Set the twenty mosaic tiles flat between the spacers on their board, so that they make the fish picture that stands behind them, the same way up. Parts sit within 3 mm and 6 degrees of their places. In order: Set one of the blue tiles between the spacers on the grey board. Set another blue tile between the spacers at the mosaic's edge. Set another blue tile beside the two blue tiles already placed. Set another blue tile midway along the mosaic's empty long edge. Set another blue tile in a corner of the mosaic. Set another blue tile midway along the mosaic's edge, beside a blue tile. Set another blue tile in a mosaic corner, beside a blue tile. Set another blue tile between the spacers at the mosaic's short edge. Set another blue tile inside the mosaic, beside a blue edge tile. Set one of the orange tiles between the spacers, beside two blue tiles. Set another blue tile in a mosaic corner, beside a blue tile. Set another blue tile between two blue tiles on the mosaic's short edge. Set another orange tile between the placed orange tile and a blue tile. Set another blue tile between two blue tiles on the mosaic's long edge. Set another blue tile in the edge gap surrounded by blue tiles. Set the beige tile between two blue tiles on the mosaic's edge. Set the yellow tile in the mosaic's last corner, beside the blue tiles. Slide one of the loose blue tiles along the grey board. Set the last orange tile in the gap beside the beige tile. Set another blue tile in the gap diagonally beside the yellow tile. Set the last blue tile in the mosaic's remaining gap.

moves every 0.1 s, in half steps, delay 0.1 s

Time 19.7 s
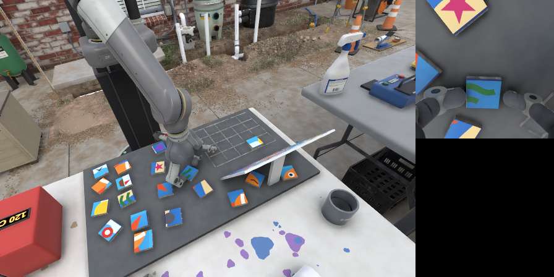C545 R474645358502600503552496585049t500463659i530624657m500535662r470622659e422500395

Rt500505498m500492498r500503497
Rm500490498
Rt500504499m500497499r500503497
Rt500497501m500499500
Rt500498500i500497502m500498499r500502498
Rt500501500i500495505m500494499r500500499
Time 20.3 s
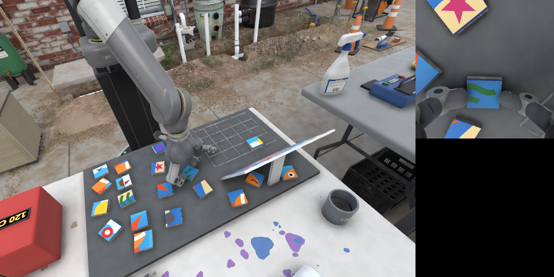C545 R474645358502600503552496585041t500465658i530624657m500529660r470621660e422500395

Rt500503499i500495504m500495499r500499500
Ri500494505
Ri500498502r500502498
hold
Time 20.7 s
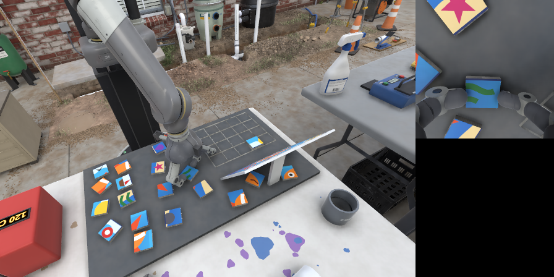C545 R474644358502600503552496585039t500465658i530617664m500527660r470615665e422500395

Ri500505496
hold
hold
R500486500
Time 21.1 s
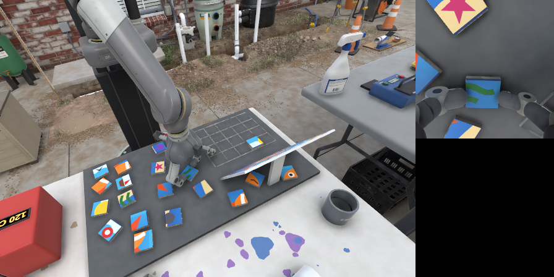C545 R474644358502600503552496585039t500465658i530617664m500527660r470614666e422500395

R502470500500502500500
R510468511500512500500
R521476522500524500500
R540480539500540500500
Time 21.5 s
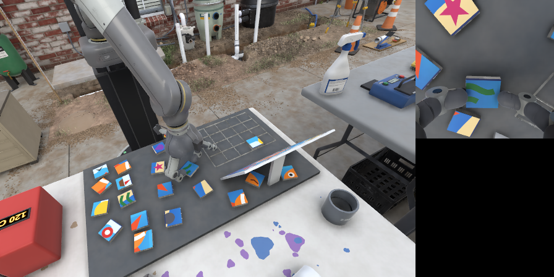C545 R475639360502600503558496581039t500465658i530617664m500527660r470614666e421496397

R555482554502556500500
R566484566500566498500
R575486574500572498500
R578490579500576500500
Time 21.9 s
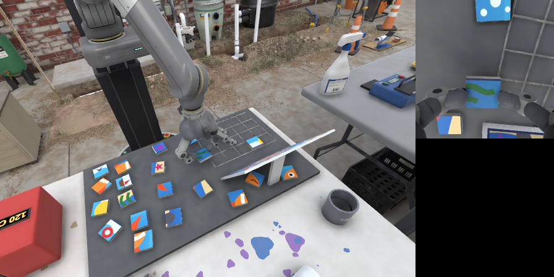C545 R488635373504600502588495548039t500465658i530617664m500527660r470614666e431491405

R578494579500578500500
R578496579500576498500
R578498577500576498500
R578502577500576498500
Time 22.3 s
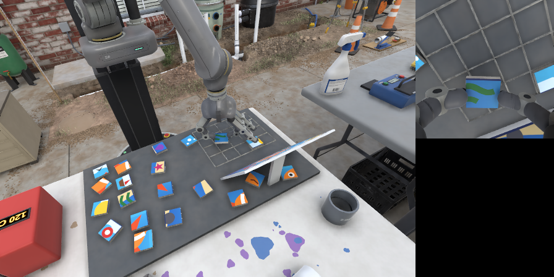C545 R508634392505600499598495482039t500465658i530617664m500527660r470614666e452487424

R578506579499576498500
R578510579498576500500
R577512574498574500500
R564516565498564500500
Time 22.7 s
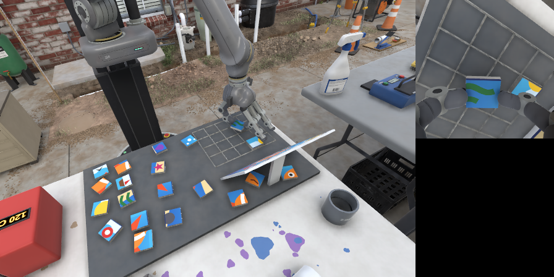C545 R523636408504600496576494436039t500465658i530617664m500527660r470614666e464489438

R551518552499554498500
R535516535500538498500
R521514522500524498500
R510508509
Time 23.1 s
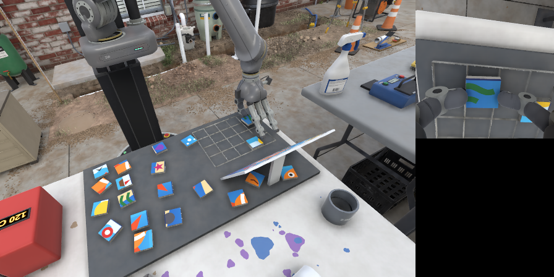C545 R533640418503600494548493412039t500465658i530617664m500527660r470614666e474496452

R501504502500502500500
hold
hold
R500506498
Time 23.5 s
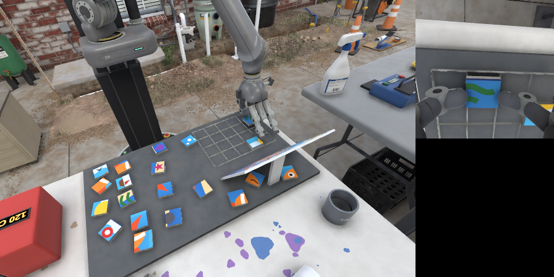C545 R534641418503600494545493411039t500465658i530617664m500527660r470614666e475497454

R500514498502502500500
R500516498
R499512498
R498506500
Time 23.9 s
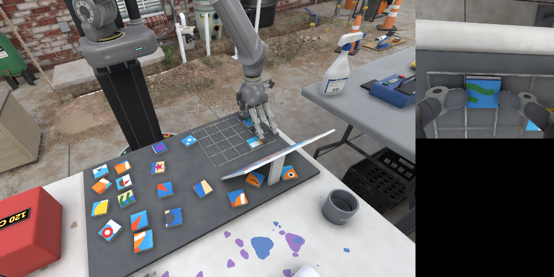C545 R534644418502600495544494410039t500465658i530617664m500527660r470614666e476499453

hold
hold
Rt500502500i500501499r500504497
Rt500501500m500499500r500501499
Rt500499501i500501500m500501500r500501500
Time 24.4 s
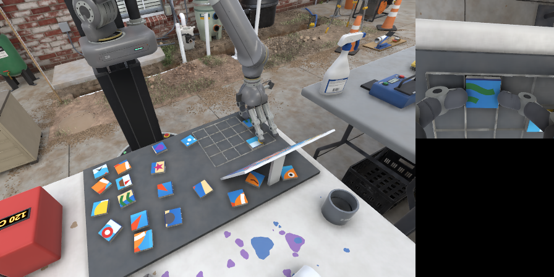C545 R534644418502600495544494411039t500465659i530616664m500527660r470615665e476500452

Rt500499502m500502500
Ri500502498m500504500r500502498
Rt500500499i500505496m500505500r500506495
Rt500501498i500506495r500508494
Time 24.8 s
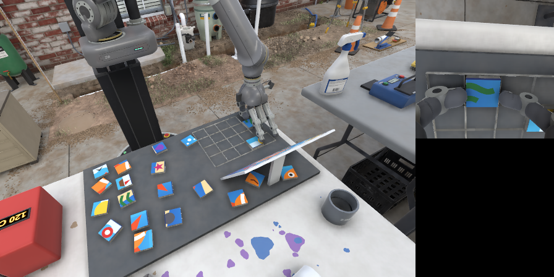C545 R534644418502600495544494411043t500464660i530617663m500530661r470615665e476500452

Ri500506495r500507494
Rr500505496
Ri500503498r500503497
hold
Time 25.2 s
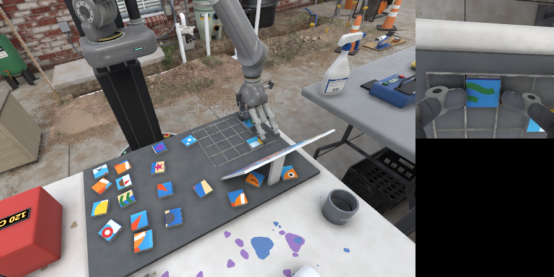C545 R534644418502600495544494411045t500465658i530624658m500533661r470624657e476500452

R500498500t500498501m500503501
R500484500r500503497
R496470499t500498501m500502501
R483470496500498500500i500502498r500503497
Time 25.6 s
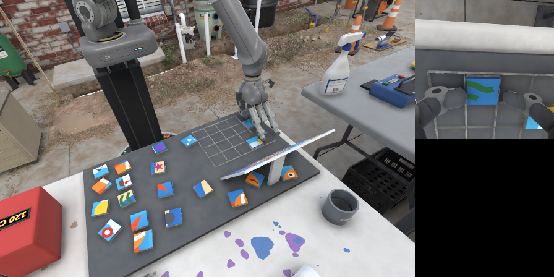C545 R534642418502600495544494411048t500464659i530623659m500535661r470620661e475499453

R467478490500496500500r500503497
R441482480500494500500
R420482474502492500500r500503497
R401484468502490500500i500503497
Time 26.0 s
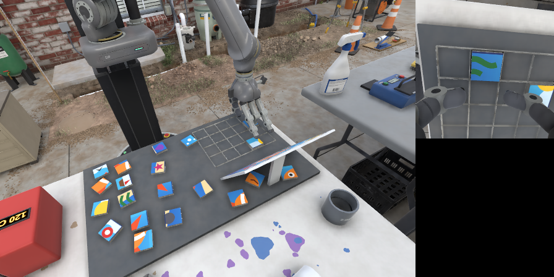C545 R522636414503600495548494413049t500463659i530623659m500535662r470619662e468489449

R390488463501490502500r500503497
R386494462501490502500r500503497
R386498462502490500500r500503497
R386504462501490502500
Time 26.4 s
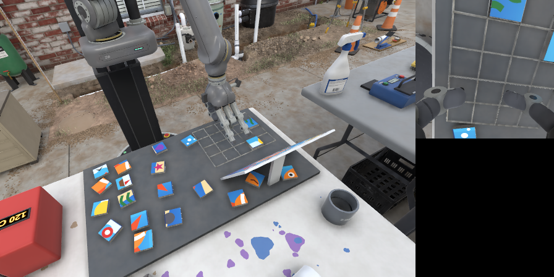C545 R500634407503600496555495416049t500463659i530623659m500535662r470617664e459481442

R389508465501490502500
R402512470501490502500
R422514475500492500500r500506495
R447514481500496500500
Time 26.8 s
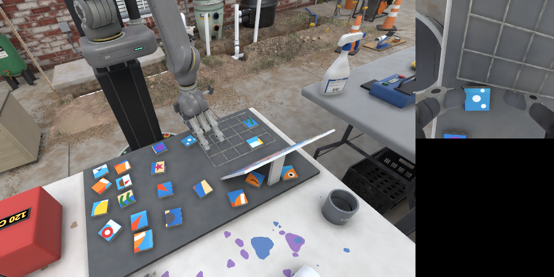C545 R477637399503600496561496421049t500463659i530622659m500535662r470616665e448477431

R467514490501496502500
R484510496r500505496
Rr500505496
Rr500505496
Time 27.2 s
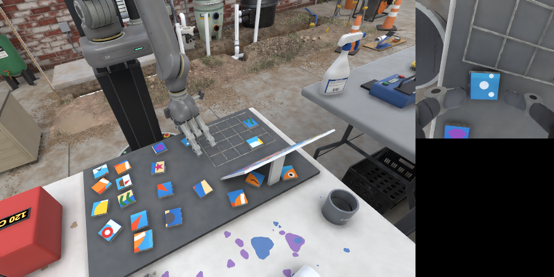C545 R471639397502600497563496423049t500463659i530622659m500535662r470620661e444478425

Rr500504496
R500502500
R500512498r500503497
R500524498
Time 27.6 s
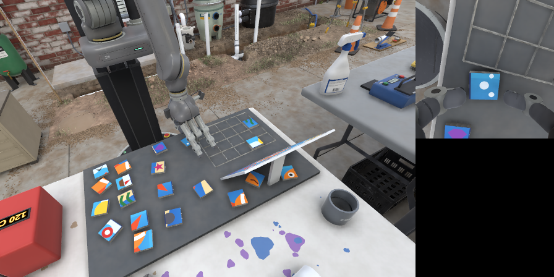C545 R471640397502600497563496422049t500463659i530622659m500535662r470621660e445479425

R500526498
R500518498r500504496
R500510502r500504496
hold
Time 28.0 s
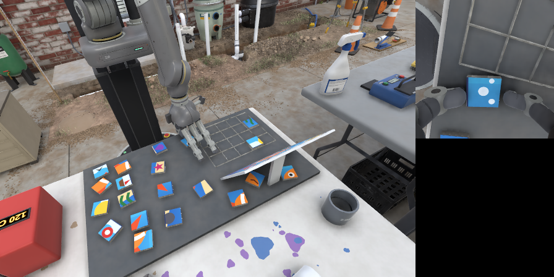C545 R471644397502600497563497422049t500463659i530622659m500535662r470622659e446482423

Rr500503497
hold
Rt500504498i500502498m500496498
Rm500490498
Rt500504499m500496499
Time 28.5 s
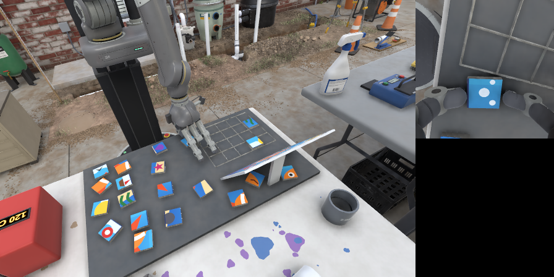C545 R471644397502600497563496422046t500464659i530622659m500533661r470621660e447482423

Rm500495500
Rt500505500m500497500
Rt500503499m500498499r500503497
Ri500500499r500501499
R500500498t500503499i500499501m500497498r500499500
hold
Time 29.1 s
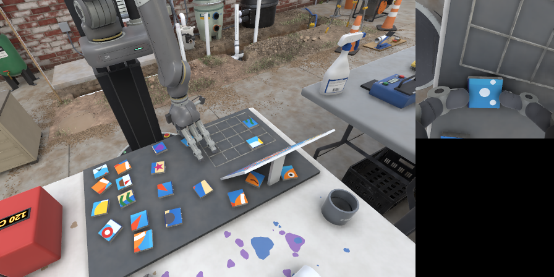C545 R471644397502600497563496422039t500467658i530619662m500530661r470620661e446482423

Ri500501499r500501499
hold
R500498500
R500484500i500498501r500503497
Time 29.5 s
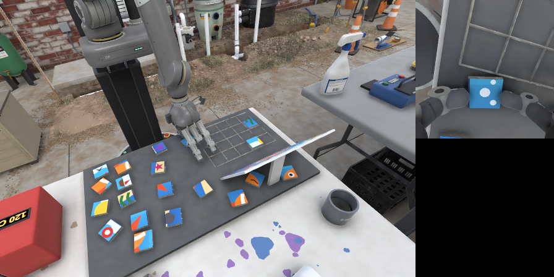C545 R471644397502600497563496422039t500467658i530619662m500530660r470616665e446482423

R502470500500502500500i500497502
R514472503500512500500i500496503
R530478505500524500500
R553482509500540500500
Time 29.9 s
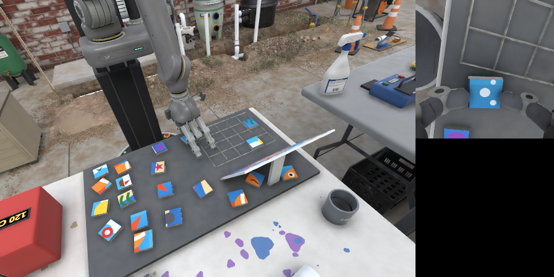C545 R472640397502600497560496420039t500467658i530616664m500530660r470613666e445479426

R573484512500554500500
R589488513500566500500
R600490514500572500500
R605492515500574500500
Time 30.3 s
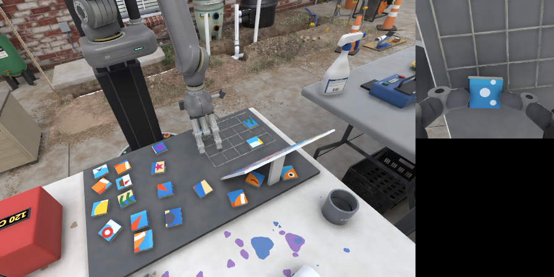C545 R490636400500600497516497401039t500468658i530615665m500530660r470613667e459482441

R605496515500574500500
R603500515500574500500
R603504515500574500500
R603508515499576498500
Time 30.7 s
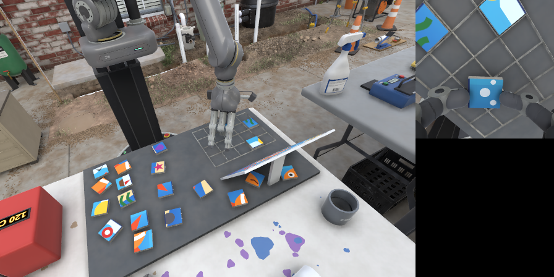C545 R511635403498600498466497406039t500468658i530615665m500530660r470613667e470490451

R600510514499574498500
R585512513498564500500
R568516508499550498500
R548516505500536498500
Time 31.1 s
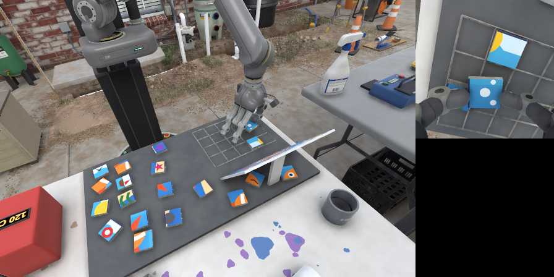C545 R534638407497600498418496442039t500468658i530615665m500530660r470613667e482508462

R528514503500524498500
R512508501
hold
hold
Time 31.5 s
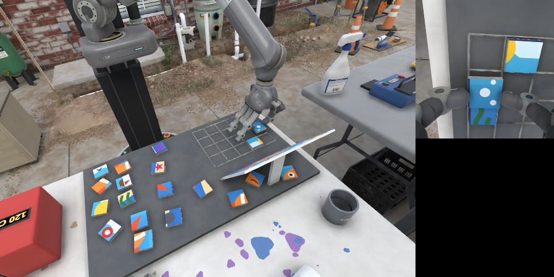C545 R540641407497600499411497455039t500468658i530615665m500530660r470613667e483513462

hold
hold
hold
R499504498
R499508496500502502500
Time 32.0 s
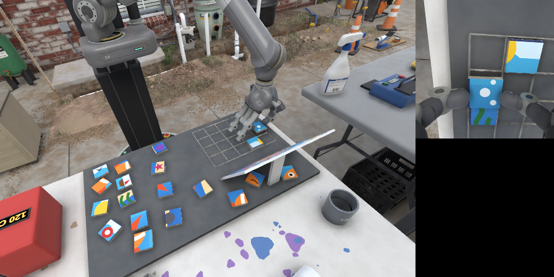C545 R540640407498600499411497455039t500468658i530615665m500530660r470613667e483513462

R501512496
R502514499
R498514500
R498508500
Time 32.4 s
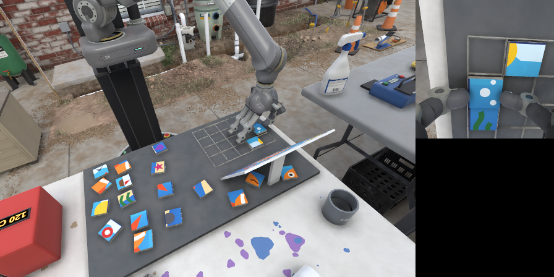C545 R540643407496600499410496456039t500468658i530615665m500530660r470613667e484516461

R500502500
hold
hold
R500500500t500501500m500498500r500503498
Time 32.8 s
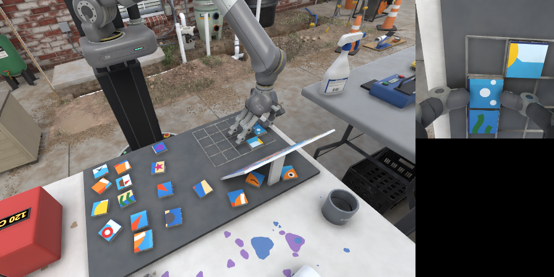C545 R540644407497600499410496456039t500468658i530615665m500530660r470613667e484516461

Rt500499500m500499500r500501500
Rt500498500m500502500
hold
Ri500502498r500502498
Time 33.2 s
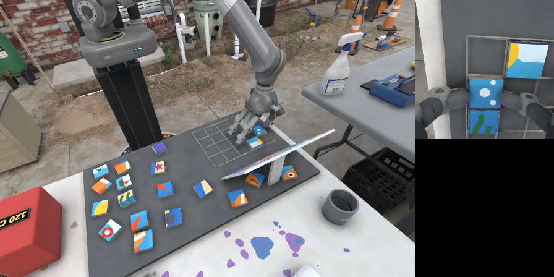C545 R540644407497600499410496456040t500467658i530615665m500530661r470613666e484516461

Ri500506495r500507495
Ri500508494r500509493
Ri500507495r500508494
Ri500504497r500505496
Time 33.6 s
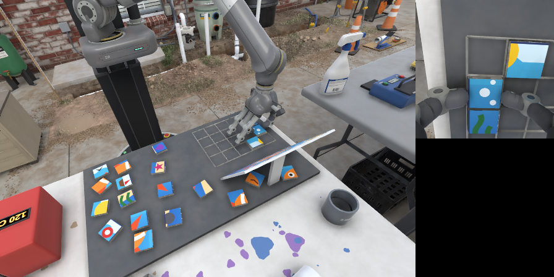C545 R540644407497600499410496456043t500466658i530620661m500532661r470619662e484516461

hold
Ri500501499r500502498
R500492500t500497501m500503501
R500476500
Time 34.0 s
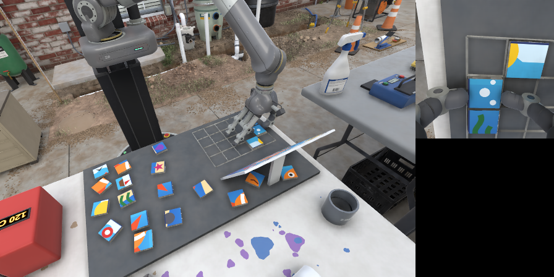C545 R540644407497600499410496456043t500466658i530624658m500532661r470624658e484516461

R490470500500494500500t500497501m500503501
R476476498500486500500i500502498
R456482494500478500500
R433482490500466500500
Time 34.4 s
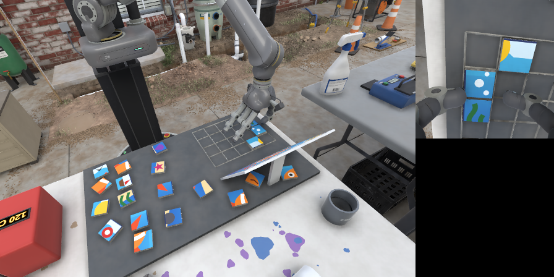C545 R536639406497600498414497449049t500463659i530623659m500535662r470624657e482510462

R414482483500456500500
R401484476500452502500i500503497
R397486465500448502500
R399488457501446502500
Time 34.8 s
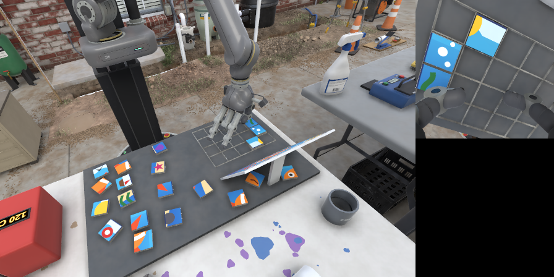C545 R517635402498600497437496423049t500463659i530623659m500535662r470624657e475496457

R404490446501446502500
R413494434500448500500
R424498422500448500500
R435500412501448502500
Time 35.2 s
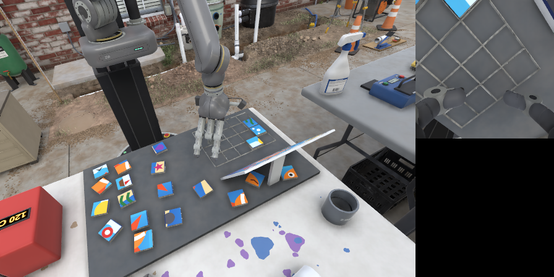C545 R496633388499600496474496404049t500463659i530622659m500535662r470624657e464486443

R449502403500446502500
R463506398500446500500
R475508393500448500500
R486510390500448500500
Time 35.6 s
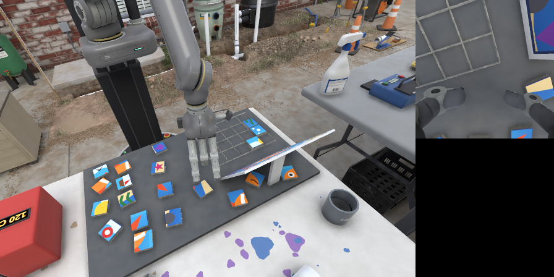C545 R486634366500600496516496401049t500463659i530622659m500535662r470624657e453488425

R495512400500450500500
R502514416500458500500
R505514437498470500500
R504514460499480498500
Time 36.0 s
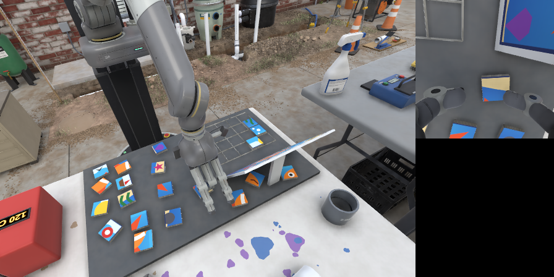C545 R485637346501600497549497413049t500463659i530622659m500535662r470624657e447499410

R503510478499488498500
hold
hold
hold
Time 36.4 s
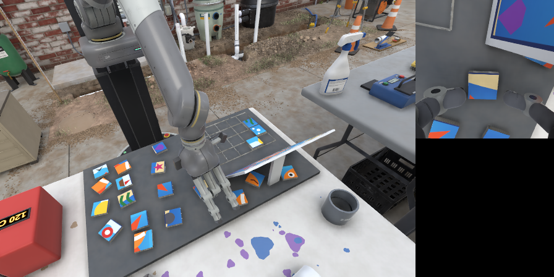C545 R486639341502600497556496417049t500463659i530622659m500535662r470624657e445504406

hold
R500514500
R500526500
R500528500
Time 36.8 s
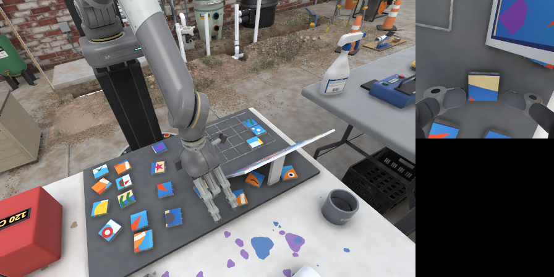C545 R486642341502600497555496417049t500463659i530622659m500535662r470624657e446506405

R498520500
hold
R500502500
hold
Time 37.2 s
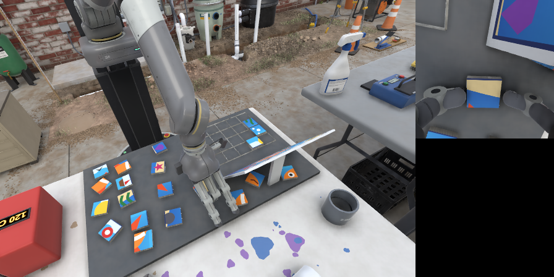C545 R486644341502600497555496417049t500463659i530622659m500535662r470624657e446507404

hold
Rt500504499i500502498m500496499
Rt500505499m500495499
hold
Rm500495499
Rt500503499m500498499
